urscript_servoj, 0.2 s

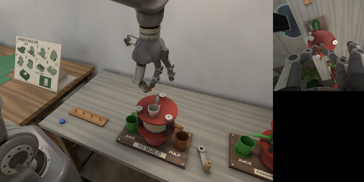R joints -11 2 -31 108 -21 81 -38, 482 -137 320, 3 1 -100, 100 -9 3, 14, tips 0 -19 176, 30 99 175, 0 18 178, -30 95 176. Torso joints 703. Base. Camera 96 -404 658, 60 51 -61, 63 -78 -3
servoj([-0.1983, 0.0415, -0.5359, 1.8841, -0.3630, 1.4139, -0.6626])
rq_move(232)
set_thumb([0.000, -0.019, 0.176])
set_index([0.030, 0.099, 0.175])
set_middle([0.000, 0.018, 0.178])
set_ring([-0.030, 0.095, 0.176])
set_torso([0.703])
set_base([0.000, 0.000, 0.0000])

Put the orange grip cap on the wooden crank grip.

servoj([-0.1046, 0.1289, -0.5943, 1.8042, -0.3194, 1.4241, -0.7431])
rq_move(255)
set_thumb([0.000, -0.011, 0.173])
set_middle([0.000, 0.007, 0.174])
set_ring([-0.030, 0.094, 0.176])
set_base([0.000, 0.000, -0.0001])
